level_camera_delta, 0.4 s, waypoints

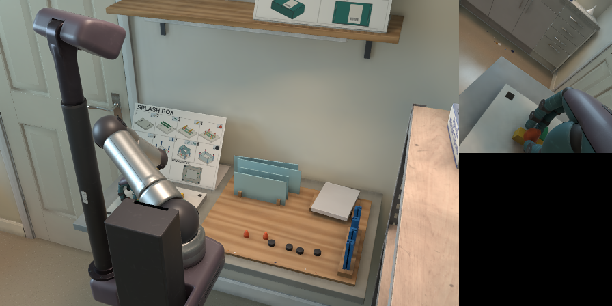R -390 1142 1500, -6 100 -3, -93 -5 35, 13, tips 14 33 124, 24 61 125, 6 62 125, -10 42 56, -22 42 51. Base. Camera 1202, 0 53 85, 100 1 0

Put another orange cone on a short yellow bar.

R499500500501500499502t500498500i500502500m500502500r500500500l500500500 B500499500
